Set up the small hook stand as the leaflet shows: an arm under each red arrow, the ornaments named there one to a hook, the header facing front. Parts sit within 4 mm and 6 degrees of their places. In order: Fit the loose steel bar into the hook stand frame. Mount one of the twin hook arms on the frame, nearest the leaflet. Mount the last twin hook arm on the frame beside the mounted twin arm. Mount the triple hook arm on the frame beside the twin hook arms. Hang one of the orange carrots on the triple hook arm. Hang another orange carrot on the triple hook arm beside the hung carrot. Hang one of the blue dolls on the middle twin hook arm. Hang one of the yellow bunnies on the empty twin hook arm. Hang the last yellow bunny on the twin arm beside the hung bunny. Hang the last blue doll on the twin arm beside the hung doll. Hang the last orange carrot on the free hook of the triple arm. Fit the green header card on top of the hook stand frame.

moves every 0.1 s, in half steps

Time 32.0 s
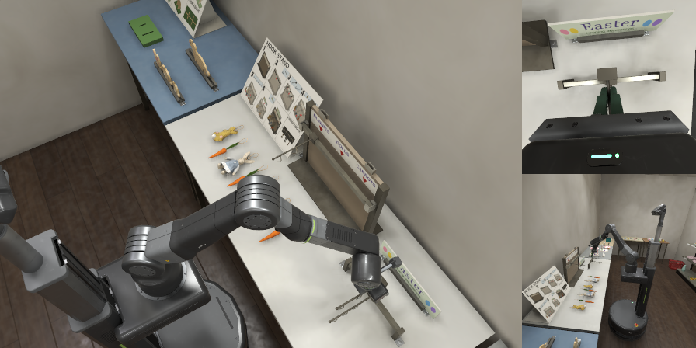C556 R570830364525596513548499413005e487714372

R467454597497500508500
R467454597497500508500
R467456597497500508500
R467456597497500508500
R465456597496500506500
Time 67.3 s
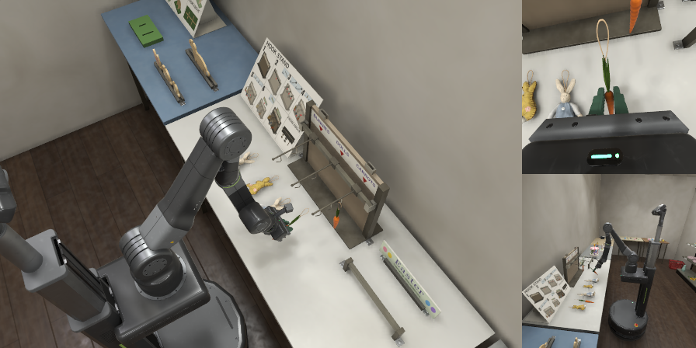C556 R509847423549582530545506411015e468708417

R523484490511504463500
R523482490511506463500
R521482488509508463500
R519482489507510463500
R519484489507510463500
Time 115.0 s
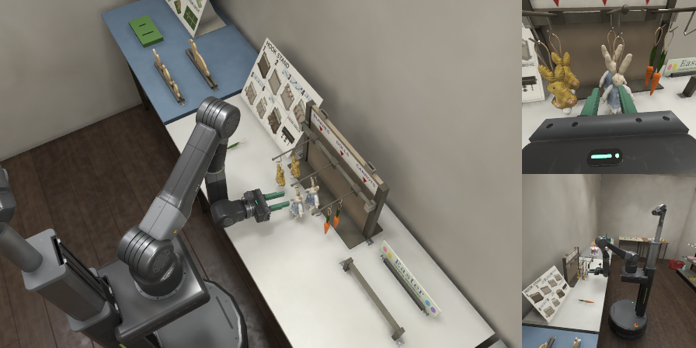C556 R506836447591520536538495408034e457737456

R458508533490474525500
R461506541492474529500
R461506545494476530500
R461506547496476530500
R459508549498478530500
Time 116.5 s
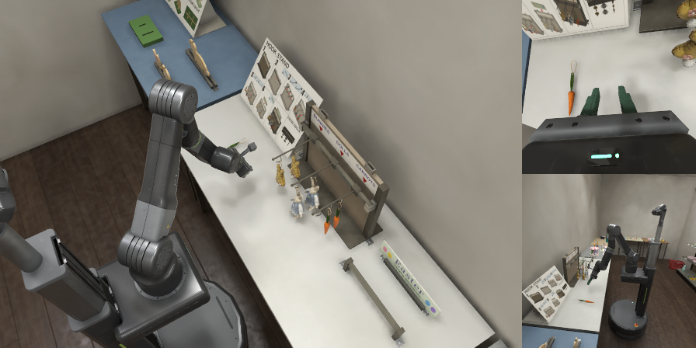C556 R468844492520585549561529426034e433707445

R439506569472504526500
R437506571469506522500
R435508571467508518500
R439506569467510514500
R442504564467510510500
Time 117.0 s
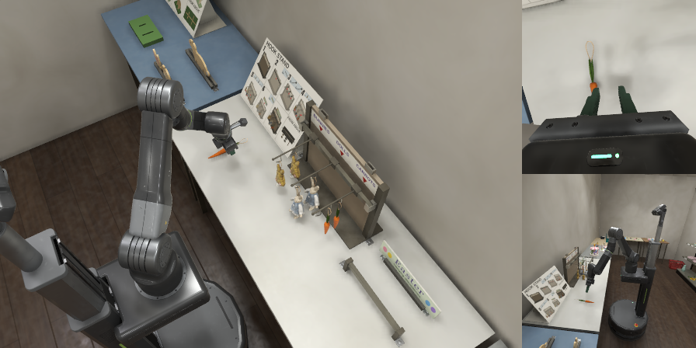C556 R452846512507597521550515415034e422711453

R448502558468508506500
R461502543474506502500
R474502528484504499500
R487500513492502501500
R494498504496502500500
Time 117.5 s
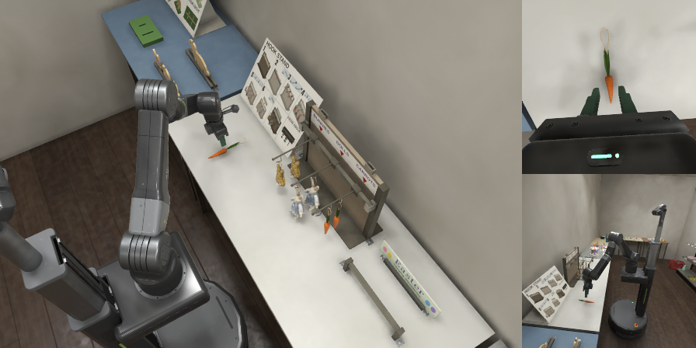C556 R444846522506600503546500411034e416720461

hold
hold
hold
R504522500497500510500
R508548501491500519500
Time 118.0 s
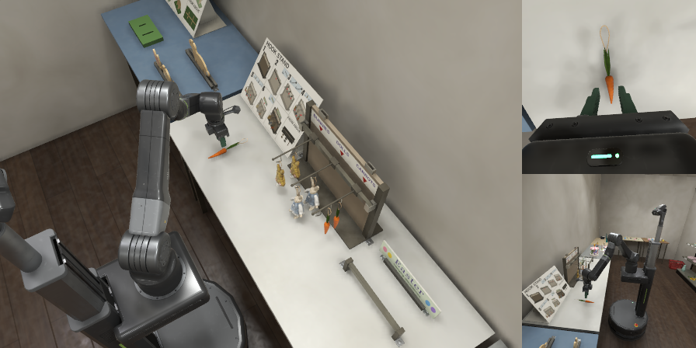C556 R445850522501600501546500411034e417722462

R510564503491500517500
R506564502495500512497
R504554500
R502540498
R500522498500500500500
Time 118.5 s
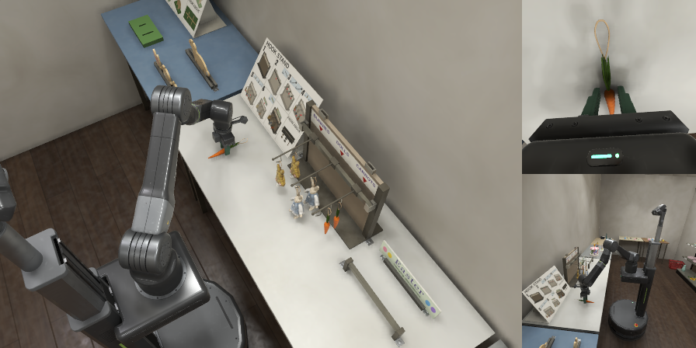C556 R446865523494600497546500411031e423735469

R500508498500500500497
hold
R500498498500500500497
hold
R500498498500500500497
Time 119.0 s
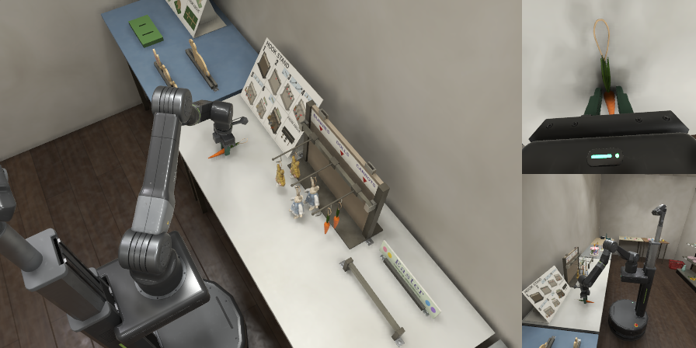C556 R446865523494600497546500411023e423736470

hold
R500498498502500500497
hold
R498498498500500500497
hold
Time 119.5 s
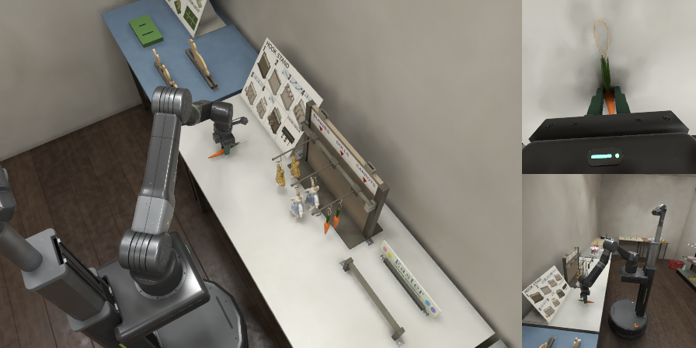C556 R446865523494600497546500411019e423736470

hold
R496466494502500500497
R491436487504498498500
R499428460510494495500
R511442433516492493497
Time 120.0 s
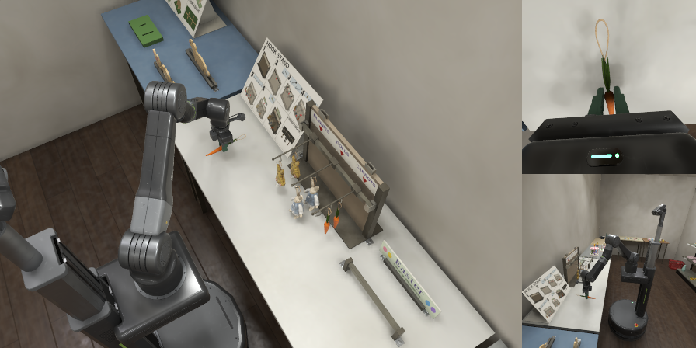C556 R446854517496600502549504413017e421726464

R524456414521490490500
R531468404523490488500
R537476399525492486500
R539478399525492484500
R543480401527494484497
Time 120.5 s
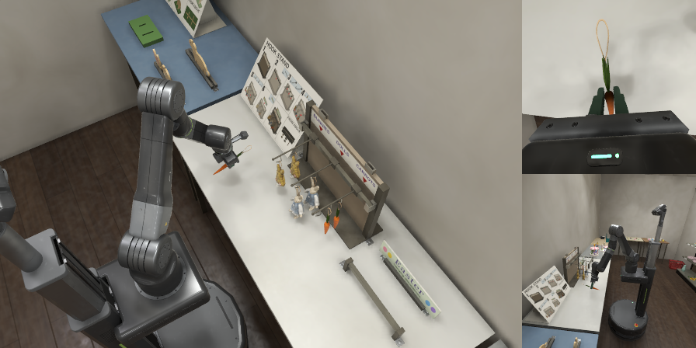C556 R455846491507597525557517419016e425707448

R549482404527498484500
R558484408525502484500
R562486409525504480500
R568486407524506476500
R572486407522508474500
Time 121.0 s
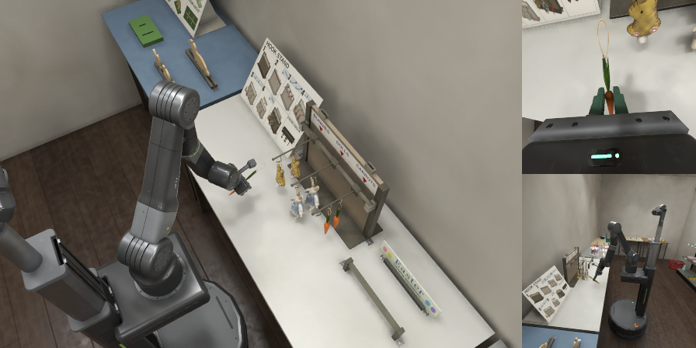C556 R471842466525585546559525423015e435702437

R572486409518510471500
R570488409516512469500
R568488411514514467500
R568488415510518465500
R569490421505520464500
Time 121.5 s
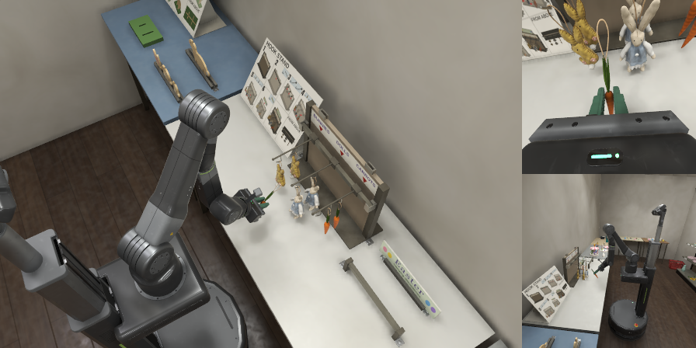C556 R490839442554568551555517418015e453708434

R569494427505520464500
R568496435504520466500
R566496439504522468500
R566496443504522466500
R564496445504522466500
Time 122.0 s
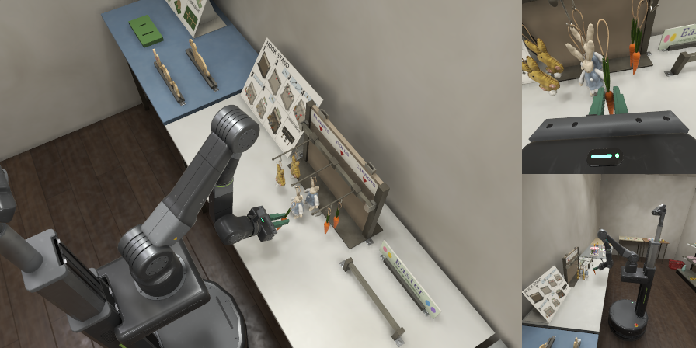C556 R508838425580545540542505409015e472723434

R563496449504522468500
R559496452506522468500
R551498456506520470500
R543498463506518472500
R532496474505512480500
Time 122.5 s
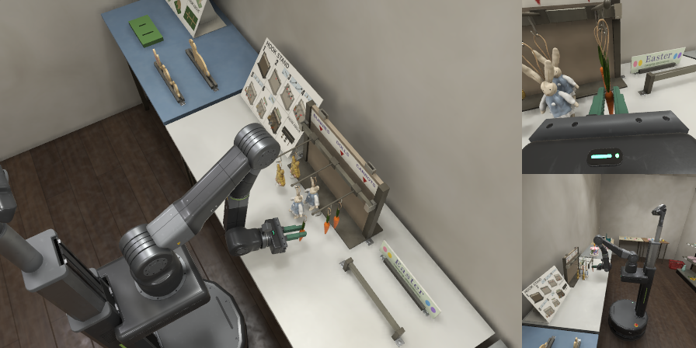C556 R522838415594521526527500404015e485740431

R519496483503508486500
R507498489
hold
hold
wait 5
R513498509502502498500
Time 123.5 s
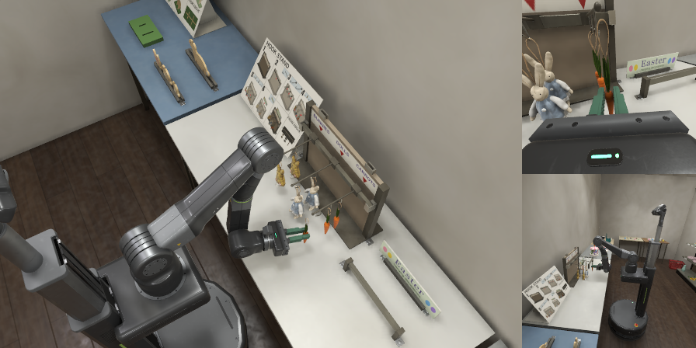C556 R524837412596515523523500403015e487743430

R525498516
R531498518
R531498516
R525504514
R517512511
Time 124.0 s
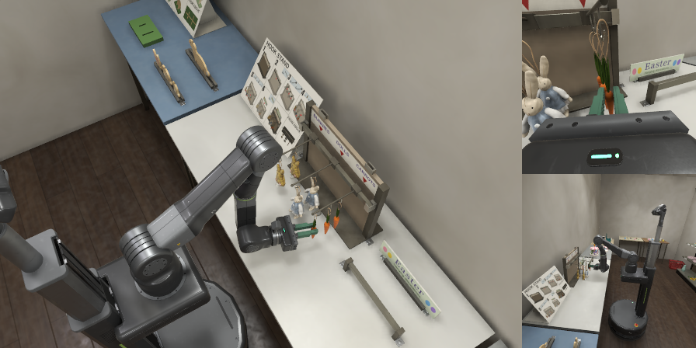C556 R532838417597513522522500403015e487741430

R510516505
R506516504500500500518
R502510502
R500504500
hold
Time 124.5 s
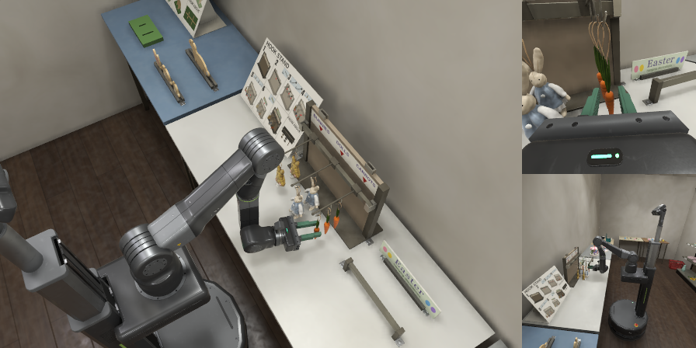C556 R534841418597513522522500403033e488744430

hold
hold
hold
R469500490496498504500
R445500482491496511497
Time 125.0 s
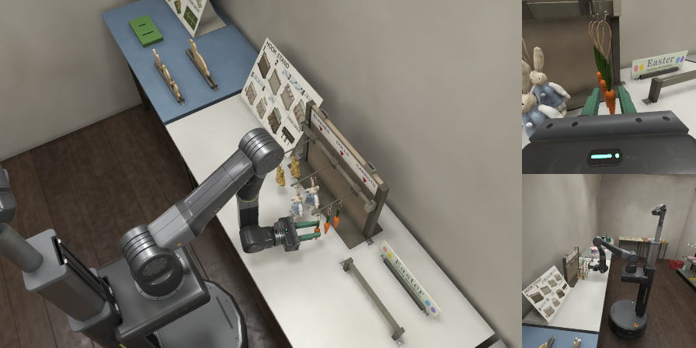C556 R534841418596514522523500403033e488744431

R448496476481494515500
R466496468473494518500
R483494463469492518500
R493490460467490518500
R503488458467490518500
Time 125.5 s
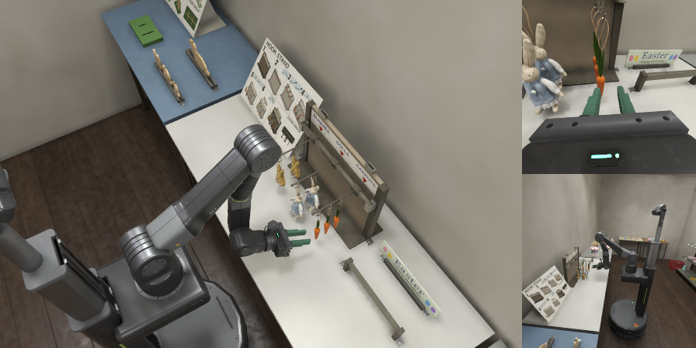C556 R524840409591536523531480407030e486731423

R509486455469490518500
R511484453469490518500
R512484449469488518500
R516486449469486520500
R518486447469486520500
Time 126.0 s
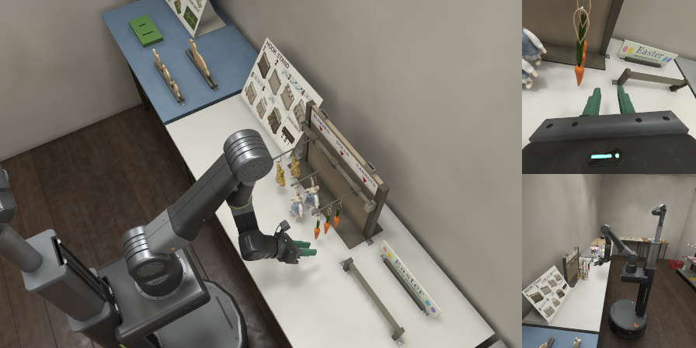C556 R528837396580557519546461420030e480712402

R520486444471486520500
R522488442471486520500
R524490442471486520500
R526492444471486520500
R528494444473484522500
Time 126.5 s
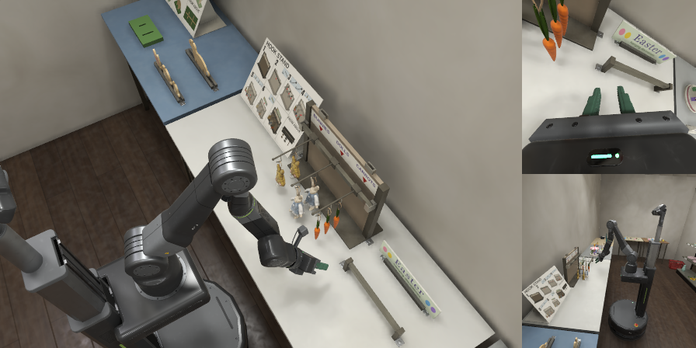C556 R534834381565575511564452440030e473701387

R530494448473482522500
R535496451475482522500
R539496461477480522500
R546496467479478522500
R550496472481476521500
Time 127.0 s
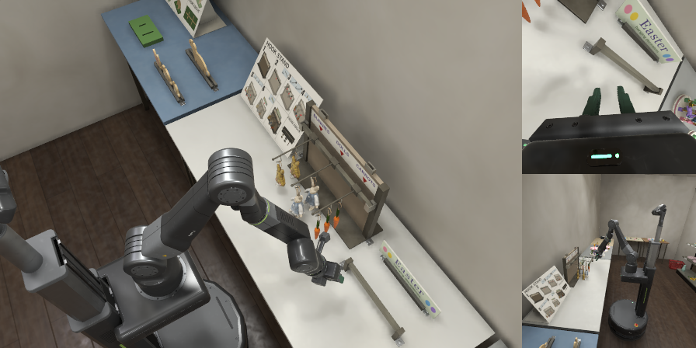C556 R545833369547588503583457464030e473701380

R555498482483472521500
R557498490483472519500
R560498498483472519500
R562498504485470519500
R567498507485470517500
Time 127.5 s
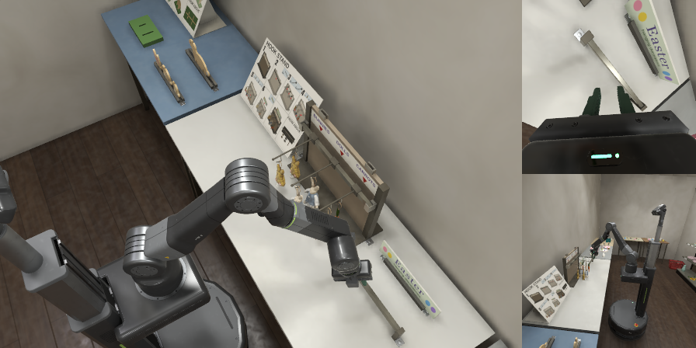C556 R562833366529596500596471494030e482709379

R569498511485470515500
R571498513485470515500
R571500511485470515500
R569500509485468513500
R569498511485468513500
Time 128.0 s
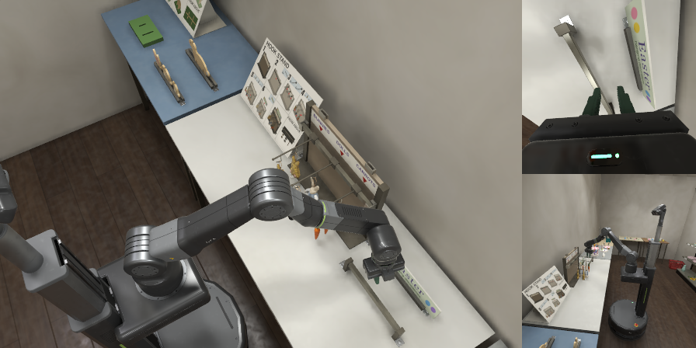C556 R582833369515599492596487526030e495726383

R569496511485470511500
R565498509487472509500
R548496505490478507500
R530496504492486505500
R514496503
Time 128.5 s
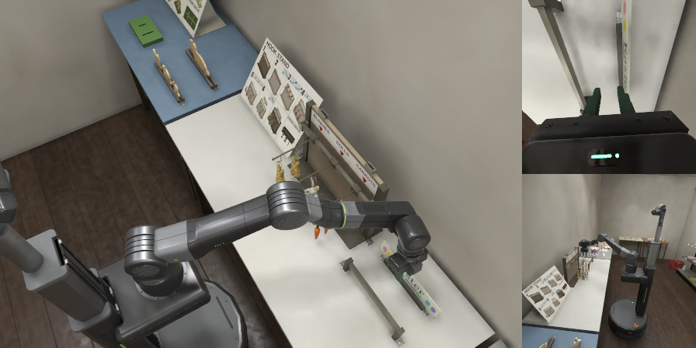C556 R596833371509598485588499547030e504744386

R504498502498498498500
R500498500
hold
R498498502
hold
hold
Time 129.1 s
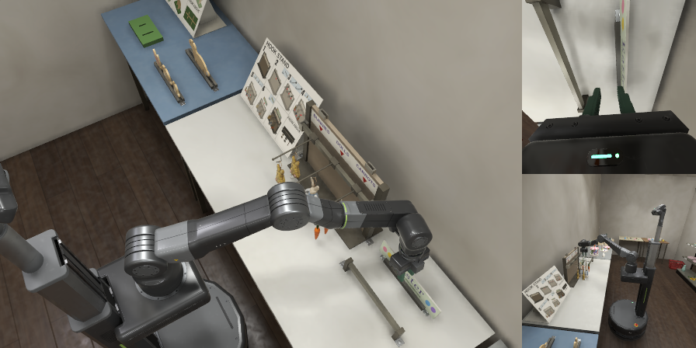C556 R598833371509598483588500548030e505746387

hold
hold
R496496502
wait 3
R513512513
R530528526
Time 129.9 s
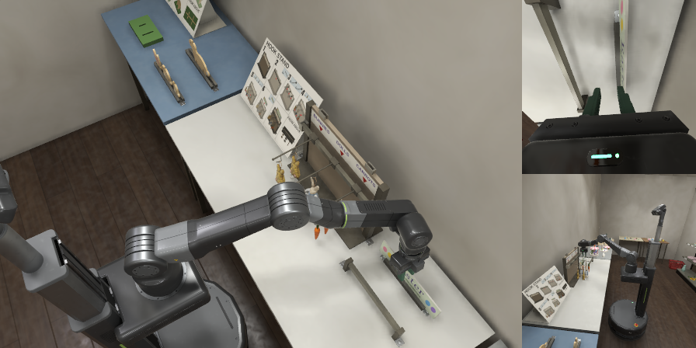C556 R599834372509598484588500548030e505747387

R536544530500498500500
R532548522
R519548509500500500500
R508546497
R501540492
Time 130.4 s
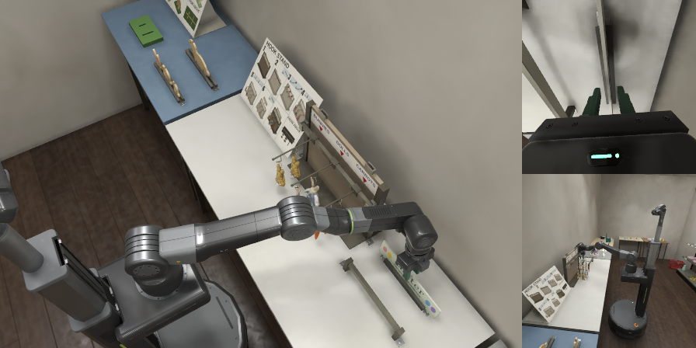C556 R606847376509598484587500549030e510769389

R500532494
R500518498
hold
hold
R496496500500500500470
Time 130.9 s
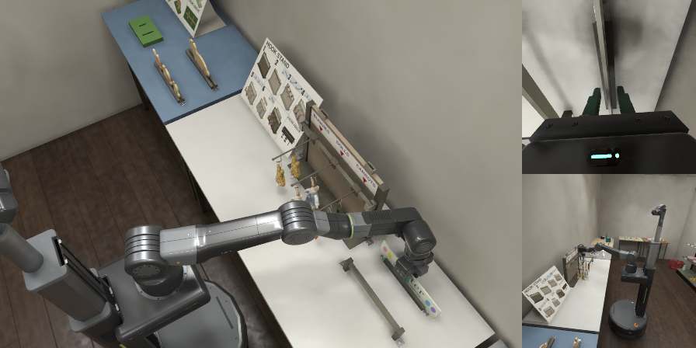C556 R607852375509598484587500549030e511773389

R496498500
hold
hold
hold
hold
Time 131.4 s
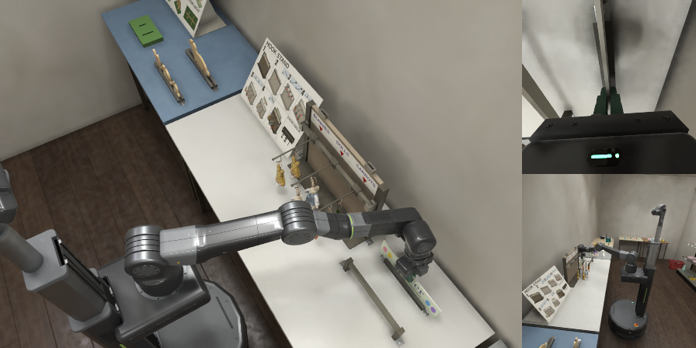C556 R607852375509598484587500549004e511774389

hold
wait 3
R496470500
R494440500
R484414499
R472404498
